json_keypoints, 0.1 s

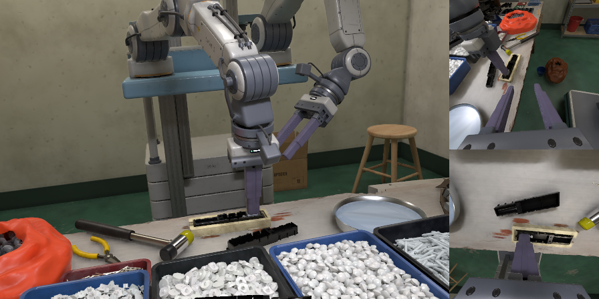R 804 -28 756, -20 1 -98, -3 -100 0, 0. L 705 62 826, 20 -74 -65, -96 -27 0, 44. Camera 1409 -173 1048, -95 16 -28, 18 98 -7
{"right": {"points": [828.9, -29.2, 873.2, 804.6, -18.1, 755.7, 804.1, -38.1, 755.7]}, "left": {"points": [680.4, 150.6, 903.6, 674.1, 53.7, 826.2, 735.8, 71.0, 826.1]}}

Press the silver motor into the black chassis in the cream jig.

{"right": {"points": [829.2, -29.5, 866.2, 805.2, -18.5, 748.7, 804.6, -38.5, 748.6]}, "left": {"points": [680.8, 150.6, 903.6, 674.6, 53.8, 826.1, 736.2, 71.1, 825.9]}}
